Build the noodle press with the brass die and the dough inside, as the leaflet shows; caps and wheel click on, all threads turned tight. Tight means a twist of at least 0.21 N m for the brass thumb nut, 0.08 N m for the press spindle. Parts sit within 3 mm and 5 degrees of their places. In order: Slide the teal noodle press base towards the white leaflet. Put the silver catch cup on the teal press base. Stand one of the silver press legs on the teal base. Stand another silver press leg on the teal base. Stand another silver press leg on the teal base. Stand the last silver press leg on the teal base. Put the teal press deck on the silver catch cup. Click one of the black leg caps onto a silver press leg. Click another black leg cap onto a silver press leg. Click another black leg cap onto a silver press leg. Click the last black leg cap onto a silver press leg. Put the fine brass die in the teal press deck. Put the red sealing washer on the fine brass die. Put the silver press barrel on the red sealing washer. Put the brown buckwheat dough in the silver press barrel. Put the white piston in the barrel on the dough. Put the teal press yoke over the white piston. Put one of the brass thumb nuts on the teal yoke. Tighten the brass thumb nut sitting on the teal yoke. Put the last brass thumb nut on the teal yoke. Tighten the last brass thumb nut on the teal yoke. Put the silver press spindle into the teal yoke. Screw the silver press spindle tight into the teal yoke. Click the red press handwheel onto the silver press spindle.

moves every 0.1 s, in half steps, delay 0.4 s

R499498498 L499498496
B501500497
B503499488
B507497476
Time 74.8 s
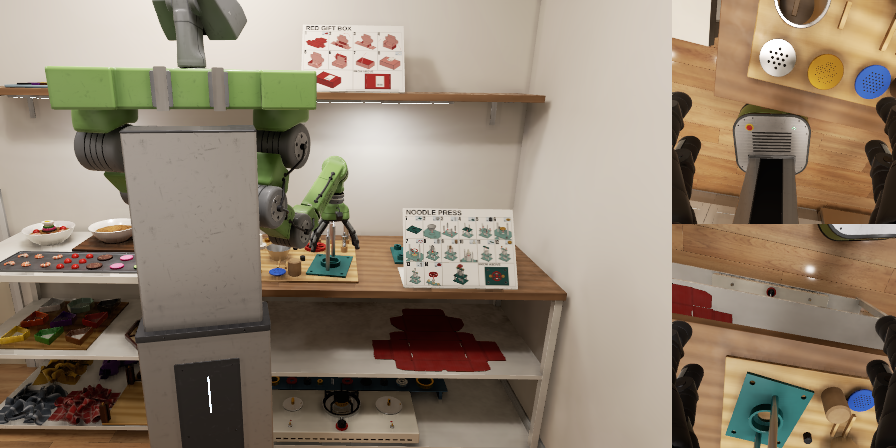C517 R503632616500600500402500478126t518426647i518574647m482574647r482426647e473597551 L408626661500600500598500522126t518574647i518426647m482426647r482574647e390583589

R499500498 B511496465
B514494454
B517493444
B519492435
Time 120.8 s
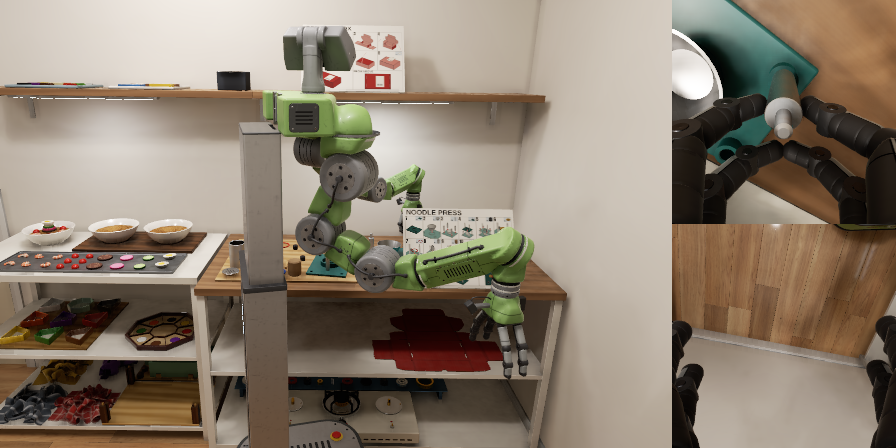C517 R597647484500600500477500597126t518426647i518574647m482574647r482426647e530609514 L585658732500600500581500559021t518518646i518480646m482493642r482507642e535596673

Lt500513500m500478503r500522503
hold
Li500497500m500492501r500508501
Lm500496500
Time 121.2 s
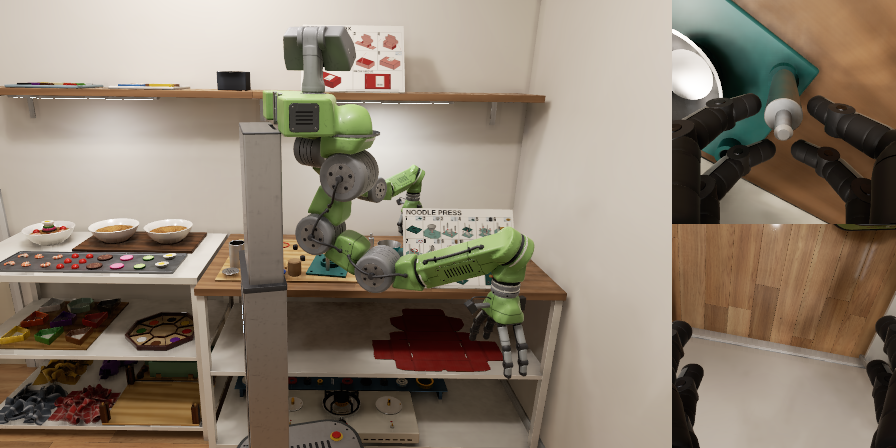C517 R597647485500600500477500597126t518426647i518574647m482574647r482426647e530609514 L585659732500600500581500559043t518530646i518470647m482479645r482521645e535596673

Lm500498500r500502500
hold
hold
L497492499
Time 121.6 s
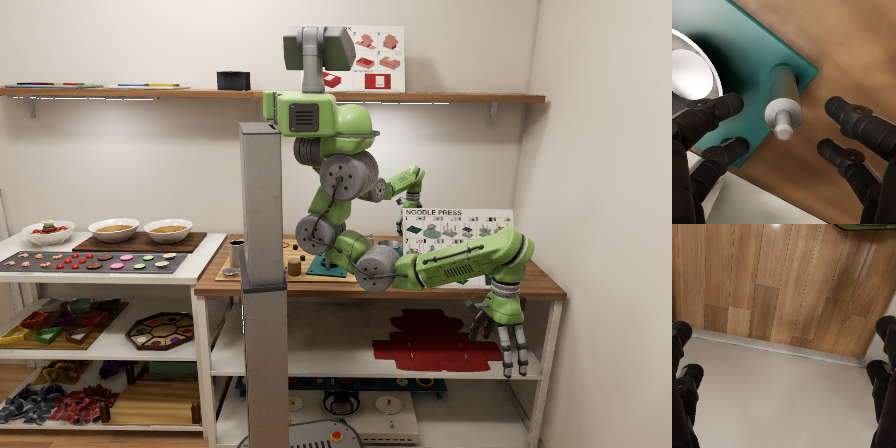C517 R597647485500600500477500597126t518426647i518574647m482574647r482426647e530609514 L585659732500600500581500559057t518537646i518463646m482464646r482536647e535596673

L497470499
L497448499
L489440499
L475444501
L452454509498498501500
L429464514498494501500
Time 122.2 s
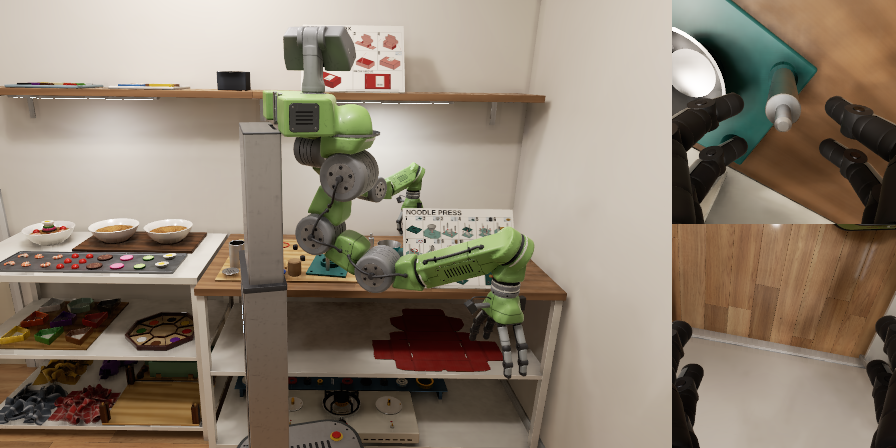C517 R597647485500600500477500597126t518426647i518574647m482574647r482426647e530609514 L585653732500600500581500559057t518537646i518463646m482464646r482537646e535595673

L408480520498492501500
L396494522501492502500
L390502524501492502500
L388504524498492501500
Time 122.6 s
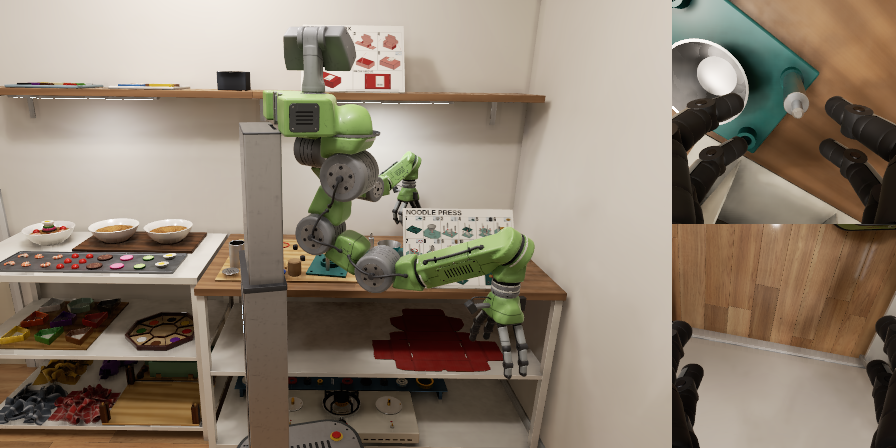C517 R597647484500600500477500597126t518426647i518574647m482574647r482426647e530609514 L579644733500600500580500560057t518537646i518463646m482464646r482537646e532595673

L388504524498492501500
L388504524501492502500
L388502524501492502500
L386502525501492502500
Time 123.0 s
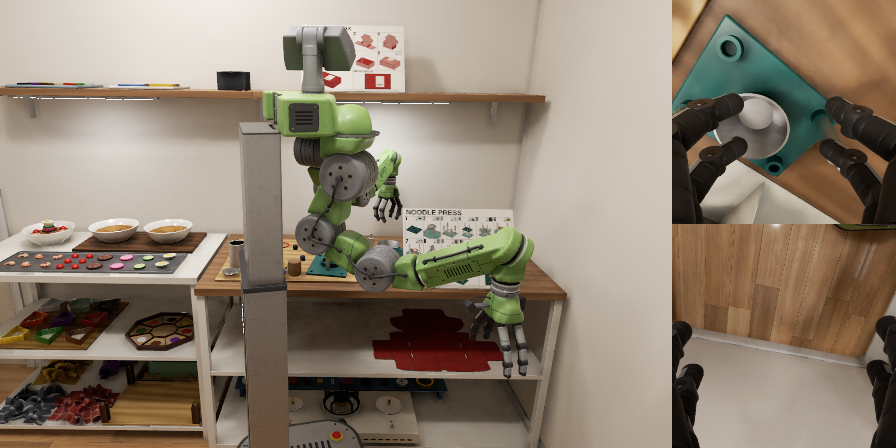C517 R597647485500600500477500597126t518426647i518574647m482574647r482426647e530609514 L554643739500600500576500565057t518537646i518463646m482464646r482537646e518602674

L386504525500492500500
L388504524500492500500
L388502524501492502500
L388502524501492502500
